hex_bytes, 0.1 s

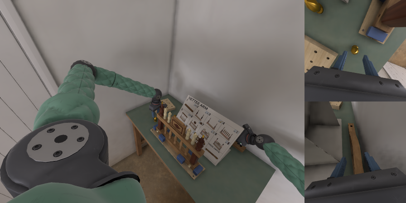R 562 737 565, -28 60 74, 76 -33 56, 56. L 26 754 783, -1 100 0, -71 -1 -71, 48. Base. Camera 837, 0 62 79, 100 0 0

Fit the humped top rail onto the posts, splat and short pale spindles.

7FA80085F8008008007DF8008008008008008008FD800800800
